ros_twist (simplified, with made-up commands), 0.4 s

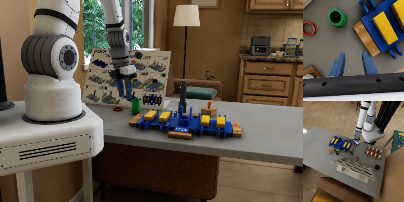R 366 214 928, 14 4 -99, 28 -96 0, 36. Base. Camera -60 -752 1169, 48 84 -24, 87 -49 2

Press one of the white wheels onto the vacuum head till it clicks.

twist: {linear: {x: -0.173, y: 0.160, z: -0.007}, angular: {x: -0.07, y: 0.15, z: 0.64}}
gripper: {position: 0.036}
cmd_vel: {linear: {x: 0.000, y: 0.000}, angular: {z: 0.000}}
